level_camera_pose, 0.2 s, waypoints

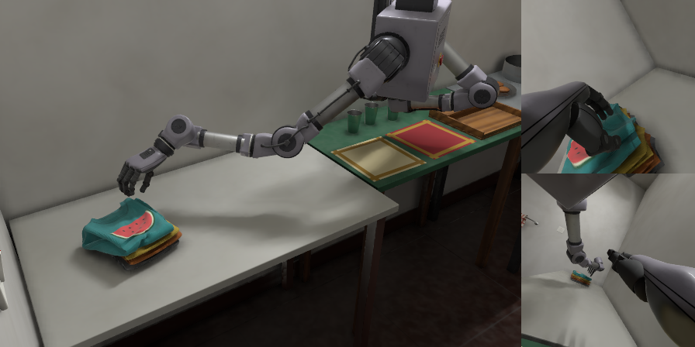R 327 737 1615, -58 65 -50, -63 -74 -23, 29, tips 55 104 74, 30 143 97, 5 154 102, -20 144 98, -44 122 85. L -384 772 1190, -27 94 -19, 77 33 54, 38, tips 15 -20 124, 23 -73 125, 5 -74 125, -13 -74 121, -34 -74 109. Base. Camera 1703, -1 52 85, 100 2 0
R582684654442565450437426477029t500500500i500500500m500500500r500500500l500500500 L404693547473594481577533554038t500500500i500500500m500500500r500500500l500500500 B500500500

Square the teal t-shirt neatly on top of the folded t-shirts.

R582684654442565450437426476029r500500501 L404697548473594480576534556038m500501499l500501500 B501500500
